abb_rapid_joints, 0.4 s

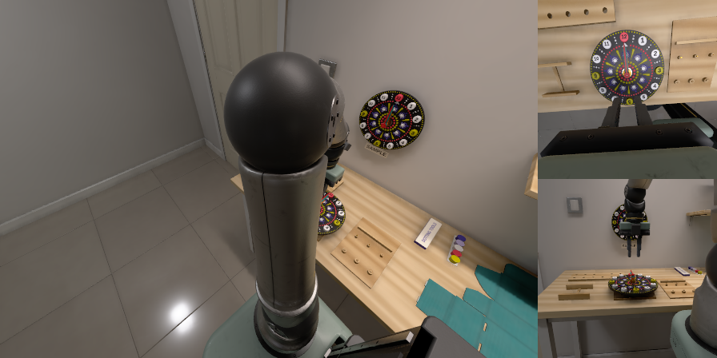R joints -17 8 -83 126 11 53 17, 214 -310 175, 0 0 -100, -100 -3 0, 25. Torso joints 459. Base. Camera -6 97 672, 53 -46 -72, -66 -76 0
MoveAbsJ [-17.4,8.5,-82.8,126.3,10.6,53.0,16.5], vmax, fine, tool0;
g_MoveTo 24.7;
Set_torso [459.2];
Set_base [0.0,0.0,0.0];

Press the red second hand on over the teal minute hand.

MoveAbsJ [-23.1,-5.6,-79.6,125.6,-6.9,56.0,35.7], vmax, fine, tool0;
